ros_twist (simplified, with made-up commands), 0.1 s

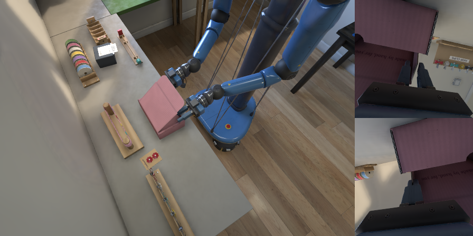R 544 -80 891, 98 -2 -18, 2 100 2, 2. L 543 126 893, 99 1 -17, -1 100 -2, 22. Base. Camera 733 470 1672, -21 -39 -89, -86 52 -2

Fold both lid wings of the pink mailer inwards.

right_twist: {linear: {x: 0.000, y: 0.000, z: 0.000}, angular: {x: 0.00, y: 0.00, z: 0.00}}
right_gripper: {position: 0.000}
left_twist: {linear: {x: -0.123, y: -0.027, z: 0.035}, angular: {x: 0.48, y: 0.03, z: -0.08}}
left_gripper: {position: 0.032}
cmd_vel: {linear: {x: 0.000, y: 0.000}, angular: {z: 0.00}}
